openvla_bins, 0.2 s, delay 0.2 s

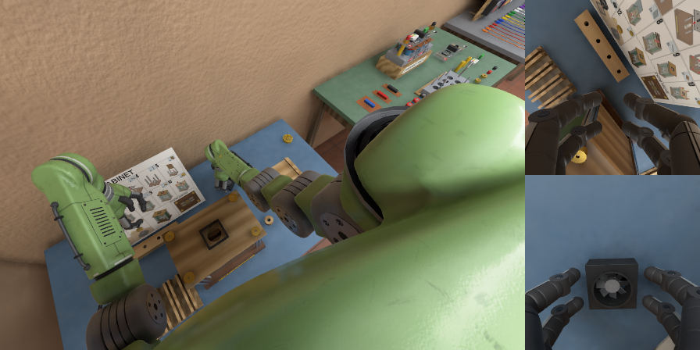R -171 33 1000, 0 48 88, -32 83 -45, 69, tips 19 -42 147, 18 43 146, -18 43 147, -18 -43 147. L -392 122 632, 0 48 88, 1 -88 48, 23, tips 18 19 147, 18 -19 146, -18 -19 146, -18 19 147. Base. Camera 1669, 0 -47 -88

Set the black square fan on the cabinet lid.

128 128 129 128 128 128 78 128 133 126 128 119 125 128 119 125 128 136 125 128 128 128 128 128 128 45 128 128 128 128 128 128 128 128 128 128 128 128 128 128 128
